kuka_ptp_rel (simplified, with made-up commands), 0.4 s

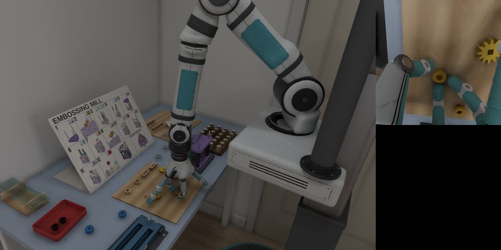R joints -31 40 135 1 6 68, 346 173 25, -1 0 -100, 79 -62 0, 30, tips 0 -23 147, 112 -37 129, 13 19 146, -13 19 146, -113 -36 129. Torso joints 721. Base. Camera -65 792 686, 47 -75 -46, -83 -55 5

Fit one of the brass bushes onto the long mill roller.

PTP_REL {A1 0.04, A2 -0.06, A3 0.11, A4 0.05, A5 -0.05, A6 -0.09}
GRIP(19.4)
SET_thumb({thumb_x 0.0, thumb_y 6.0, thumb_z 0.0})
SET_middle({middle_x -3.1, middle_y -4.3, middle_z -0.1})
SET_ring({ring_x 3.2, ring_y -4.3, ring_z -0.2})
